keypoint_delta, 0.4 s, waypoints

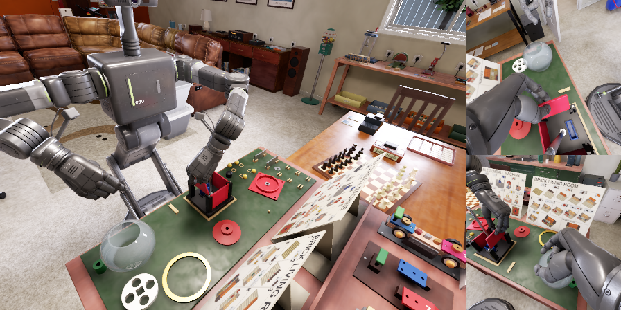R -286 440 433, 35 84 42, 78 -1 -63, 14, tips 15 26 124, 15 68 126, 6 43 74, -10 41 66, -21 39 59. L -89 505 544, -13 95 29, 60 -16 78, 0, tips 16 -37 123, 24 -52 126, 7 -53 125, -10 -43 55, -22 -42 51. Base. Camera 680, 4 59 80, 100 -7 0

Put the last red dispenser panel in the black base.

R500500501497499503504499497t500500500i500500500m500500500r500500500l500501499 L498503502500503492500501492t502485494i498508497m499507497r500501500l501500501 B500500500
